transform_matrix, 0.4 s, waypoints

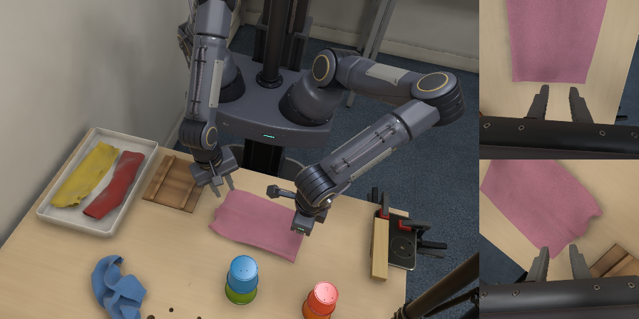R 419 1 84, -10 27 -96, 64 -72 -27, 30. L 448 223 76, -20 1 -98, -98 5 20, 30. Base. Camera 1049 193 988, -63 -16 -76, -31 95 6
right matrix: 0.764 0.637 -0.101 0.419 0.637 -0.720 0.274 0.001 0.102 -0.274 -0.956 0.084; gripper: 0.030
left matrix: -0.050 -0.978 -0.200 0.448 -0.999 0.050 0.008 0.223 0.002 0.200 -0.980 0.076; gripper: 0.030
base: 0.000 0.000 0.000

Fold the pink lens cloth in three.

right matrix: 0.422 0.903 -0.078 0.383 0.904 -0.412 0.117 0.007 0.073 -0.120 -0.990 0.068
left matrix: -0.068 -0.993 -0.093 0.406 -0.998 0.068 0.004 0.226 0.003 0.093 -0.996 0.066
